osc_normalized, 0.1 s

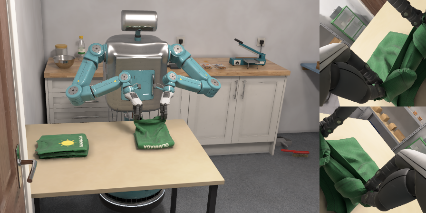R 421 -46 102, 11 4 -99, 95 30 12, 0, tips 14 37 125, 22 49 125, 3 46 125. L 422 96 101, 11 -4 -99, -94 32 -12, 0, tips 15 -37 125, 21 -50 126, 3 -46 125. Base. Camera 2229 -355 856, -91 22 -35, 21 98 5

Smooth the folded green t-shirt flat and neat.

[0.046, -0.003, 0.054, 0.001, -0.014, 0.000, 1.00, 0.000, 0.000, 0.000, 0.000, 0.000, 0.000, 0.000, 0.000, 0.000, 0.045, -0.006, 0.045, 0.000, -0.010, 0.000, 1.00, 0.000, 0.000, 0.000, 0.000, 0.000, 0.000, 0.000, 0.000, 0.000, 0.000, 0.000, 0.000]
